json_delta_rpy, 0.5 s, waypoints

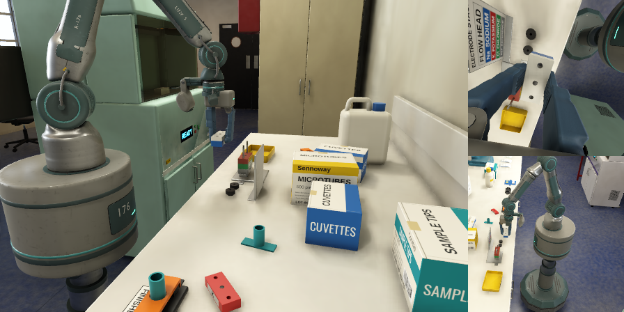R 395 166 154, 1 1 -100, -100 9 0, 33. Camera 626 -776 399, -17 94 -30, 98 18 -1

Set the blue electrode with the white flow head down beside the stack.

{"arm": {"position": {"x": -22.3, "y": -34.9, "z": -112.9}, "rotation": {"roll": -0.6, "pitch": 0.3, "yaw": 0.0}, "grip": 0.27}}
